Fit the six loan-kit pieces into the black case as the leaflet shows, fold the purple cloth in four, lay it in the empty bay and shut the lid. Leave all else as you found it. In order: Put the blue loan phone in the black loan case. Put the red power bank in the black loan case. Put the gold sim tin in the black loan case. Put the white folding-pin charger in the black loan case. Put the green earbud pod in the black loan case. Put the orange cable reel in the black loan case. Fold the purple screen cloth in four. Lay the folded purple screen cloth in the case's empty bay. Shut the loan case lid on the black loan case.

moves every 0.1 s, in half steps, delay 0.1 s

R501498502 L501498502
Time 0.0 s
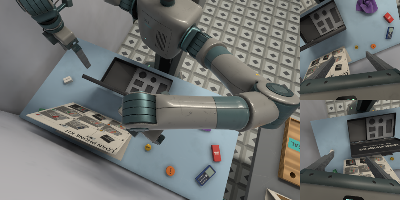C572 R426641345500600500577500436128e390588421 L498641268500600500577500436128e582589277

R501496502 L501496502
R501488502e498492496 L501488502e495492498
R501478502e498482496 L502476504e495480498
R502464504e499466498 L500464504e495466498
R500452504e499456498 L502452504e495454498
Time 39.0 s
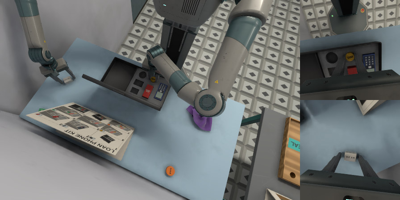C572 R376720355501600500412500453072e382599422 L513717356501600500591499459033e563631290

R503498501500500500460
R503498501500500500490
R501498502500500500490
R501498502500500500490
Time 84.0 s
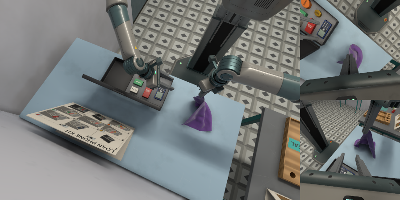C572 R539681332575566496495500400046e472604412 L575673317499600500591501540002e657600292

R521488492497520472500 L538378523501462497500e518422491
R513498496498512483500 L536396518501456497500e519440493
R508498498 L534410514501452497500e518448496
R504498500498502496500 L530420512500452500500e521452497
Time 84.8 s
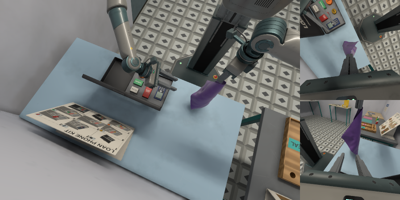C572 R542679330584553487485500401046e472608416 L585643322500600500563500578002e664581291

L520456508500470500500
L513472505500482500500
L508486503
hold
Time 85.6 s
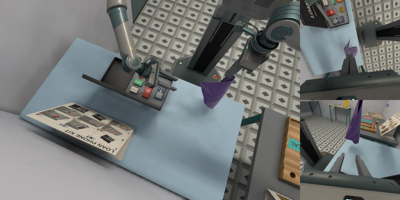C572 R542679330584553487485500401046e472608416 L587636323500600500548500587002e666577291

hold
hold
hold
hold
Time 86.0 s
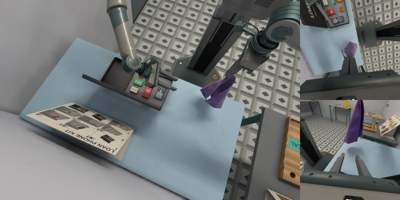C572 R542679330584553487485500401046e472608416 L587636323500600500548500587002e666577291

hold
hold
hold
hold
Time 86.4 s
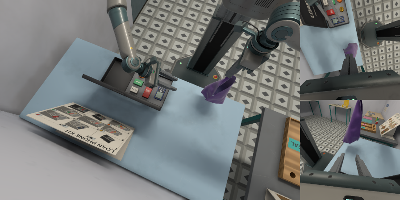C572 R542679330584553487485500401046e472608416 L587636323500600500548500587002e666577291

hold
hold
hold
hold
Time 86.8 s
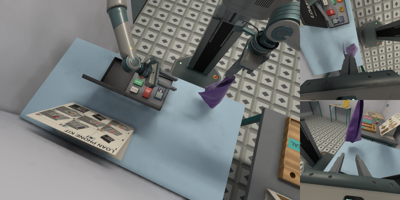C572 R542679330584553487485500401046e472608416 L587636323500600500548500587002e666577291

hold
hold
hold
hold
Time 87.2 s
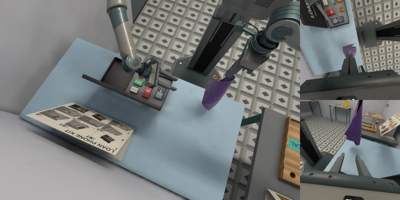C572 R542679330584553487485500401046e472608416 L587636323500600500548500587002e666577291

hold
hold
hold
hold
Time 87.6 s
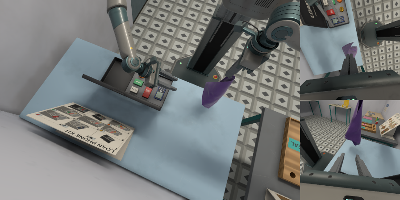C572 R542679330584553487485500401046e472608416 L587636323500600500548500587002e666577291

hold
hold
hold
hold
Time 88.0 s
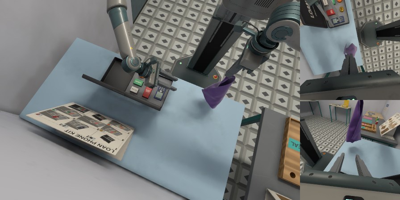C572 R542679330584553487485500401046e472608416 L587636323500600500548500587002e666577291

hold
hold
hold
hold
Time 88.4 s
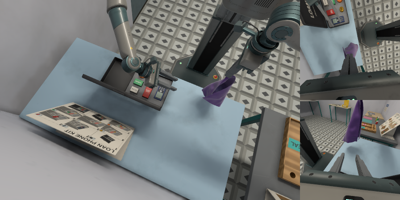C572 R542679330584553487485500401046e472608416 L587636323500600500548500587002e666577291

hold
hold
hold
hold
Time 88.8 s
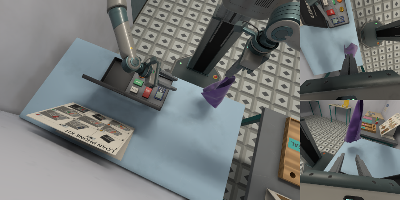C572 R542679330584553487485500401046e472608416 L587636323500600500548500587002e666577291

hold
hold
hold
hold
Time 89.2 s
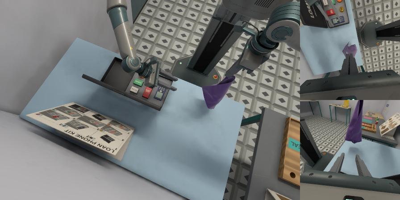C572 R542679330584553487485500401046e472608416 L587636323500600500548500587002e666577291

hold
hold
hold
hold
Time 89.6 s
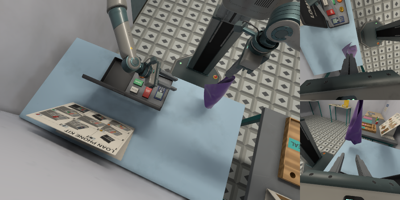C572 R542679330584553487485500401046e472608416 L587636323500600500548500587002e666577291

hold
hold
hold
hold
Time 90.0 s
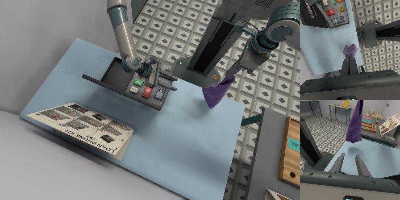C572 R542679330584553487485500401046e472608416 L587636323500600500548500587002e666577291

hold
hold
hold
hold
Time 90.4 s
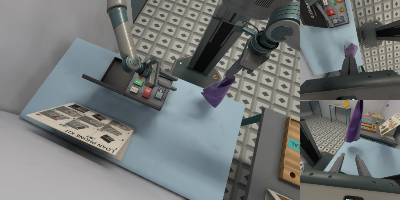C572 R542679330584553487485500401046e472608416 L587636323500600500548500587002e666577291

hold
hold
hold
hold
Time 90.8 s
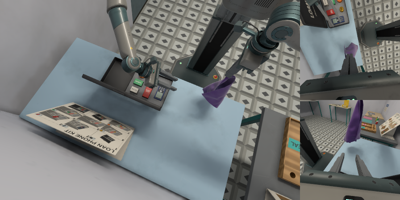C572 R542679330584553487485500401046e472608416 L587636323500600500548500587002e666577291

hold
hold
hold
hold
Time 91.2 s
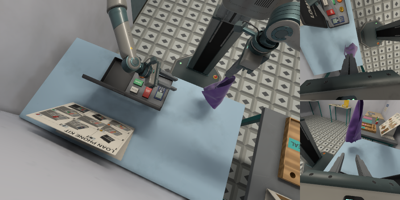C572 R542679330584553487485500401046e472608416 L587636323500600500548500587002e666577291

hold
hold
hold
hold
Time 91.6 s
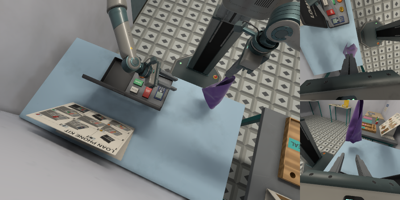C572 R542679330584553487485500401046e472608416 L587636323500600500548500587002e666577291

hold
hold
hold
hold
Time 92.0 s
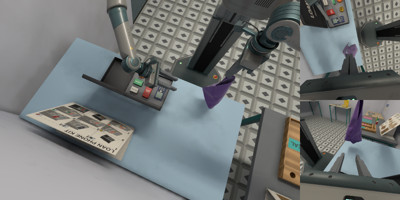C572 R542679330584553487485500401046e472608416 L587636323500600500548500587002e666577291

hold
hold
hold
hold
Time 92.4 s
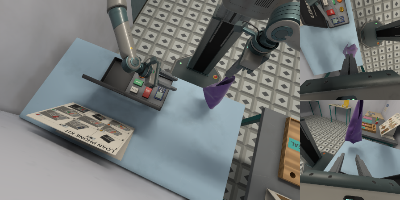C572 R542679330584553487485500401046e472608416 L587636323500600500548500587002e666577291

hold
hold
hold
hold
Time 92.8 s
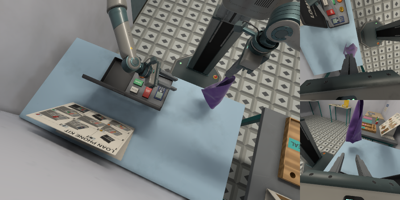C572 R542679330584553487485500401046e472608416 L587636323500600500548500587002e666577291

hold
hold
hold
hold
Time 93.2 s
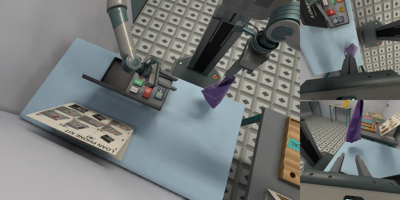C572 R542679330584553487485500401046e472608416 L587636323500600500548500587002e666577291

hold
hold
hold
hold
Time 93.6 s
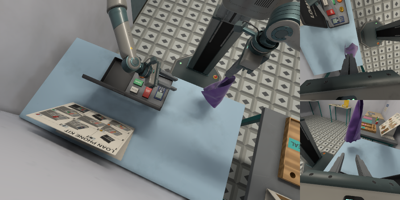C572 R542679330584553487485500401046e472608416 L587636323500600500548500587002e666577291

hold
hold
R517498498502508504500
R534500497501516506500
R556504492504526512500
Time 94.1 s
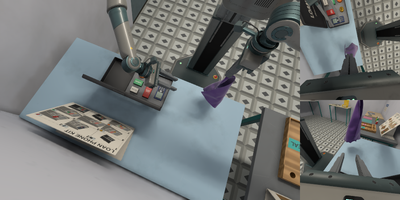C572 R543679330583554486483500401046e471608417 L587636323500600500548500587002e666577291

R572506491503532514500
R581506487504536516500
R585506487505538515500e505440460 L503498501
R584504485504538513500
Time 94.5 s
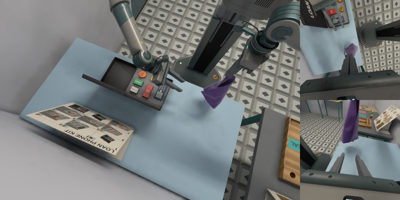C572 R553681328575560473466500406046e471602415 L587636323500600500548500587002e666577291

R582504486506536513500
R581500482504530509500
R577498475504520507500
R568496471503512505500
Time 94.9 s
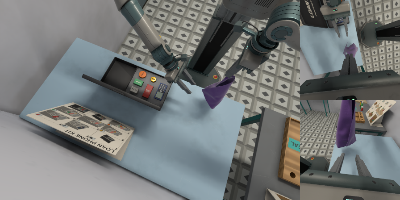C572 R566682325565566461449500414046e477584397 L587636323500600500548500587002e665577291

R562498467
R555498471
R549500473
R537498480
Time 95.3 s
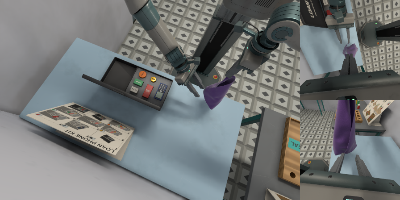C572 R576682320562567460446500416046e488574381 L587636323500600500548500587002e665577291

hold
hold
hold
hold
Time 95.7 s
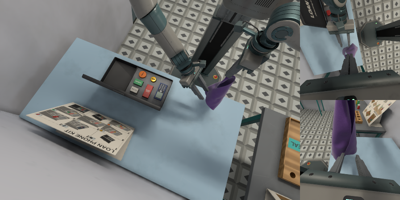C572 R579682318562567460446500416046e491573378 L587636323500600500549500587002e665577291

hold
hold
hold
R502500504
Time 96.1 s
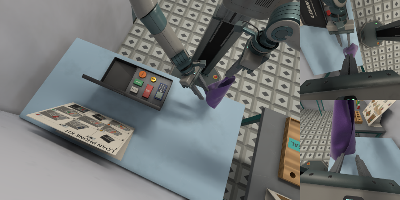C572 R579682318562567460446500416046e491573378 L587636323500600500548500587002e665577291

hold
hold
hold
hold
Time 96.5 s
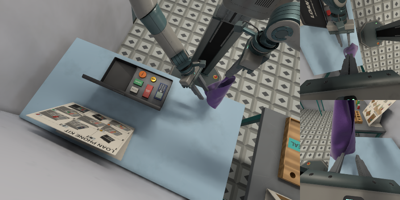C572 R579682318562567460446500416046e491574378 L587636323500600500548500587002e665577291

hold
hold
hold
hold
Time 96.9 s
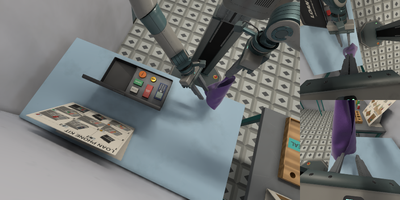C572 R579682318562567460446500416046e491574378 L587636323500600500548500587002e665577291

R488498517
R474498533
R461498548
R460498549
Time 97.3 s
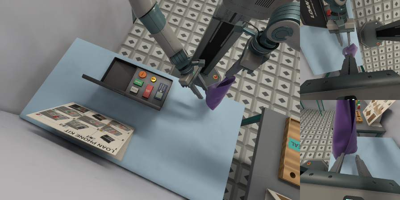C572 R577682320562567460446500416046e488574382 L588636323500600500548500587002e665577291

R471498537
R486498521
R497498508500500500500
hold
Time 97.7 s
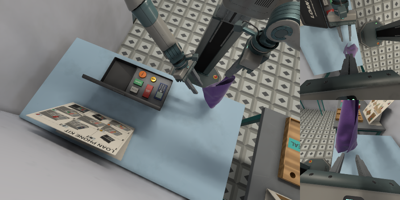C572 R572682326562567460446500416046e484575388 L587636323500600500548500587002e665577291

hold
hold
hold
hold
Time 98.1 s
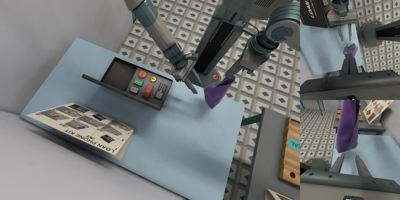C572 R572682326562567460445500416046e484575388 L587636323500600500548500587002e665577291

hold
hold
hold
hold
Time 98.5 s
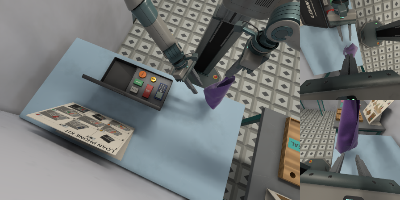C572 R572682326562567460445500416046e484575388 L587636323500600500549500587002e665577291

hold
hold
hold
hold
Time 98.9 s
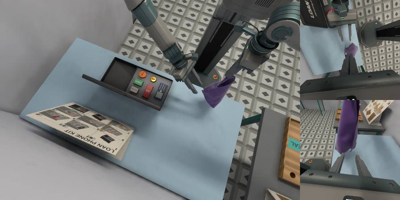C572 R572682326562567460445500416046e484575388 L587636323500600500548500587002e665577291

hold
hold
hold
hold
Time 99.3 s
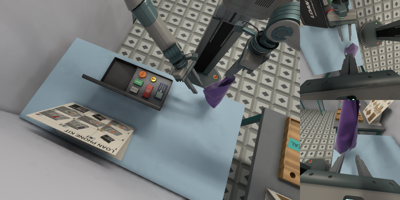C572 R572682326562567460445500416046e484575388 L587636323500600500548500587002e665577291

hold
hold
hold
hold
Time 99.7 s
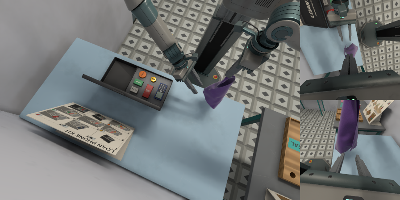C572 R572682326562567460445500416046e484575388 L587636323500600500548500587002e665577291

hold
hold
hold
hold
